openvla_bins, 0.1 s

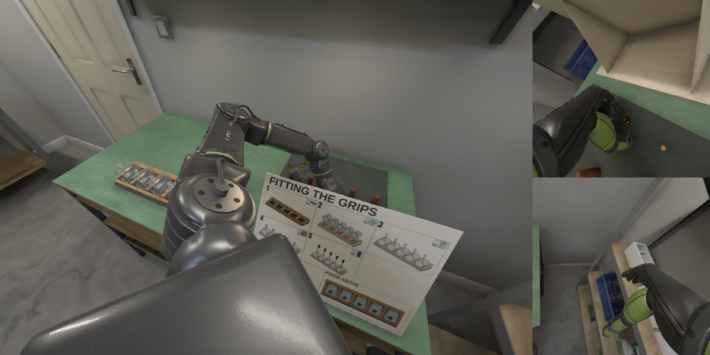R 519 118 39, 0 69 72, 91 -29 28, 96, tips 15 -12 123, 21 106 124, 4 106 125, -13 107 122, -28 104 102. L 209 118 708, 1 70 72, -55 -60 58, 16, tips 18 -25 106, 17 -69 108, 6 -44 75, -10 -40 67, -21 -39 60. Base. Head 66 46. Camera 615, 0 -69 -72

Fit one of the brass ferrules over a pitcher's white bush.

128 128 128 128 128 128 255 128 128 128 128 128 128 128 128 128 128 128 128 128 128 128 128 130 130 128 128 128 43 128 128 128 128 128 128 128 128 128 128 128 128 128 128 128 128 128 128 128 128
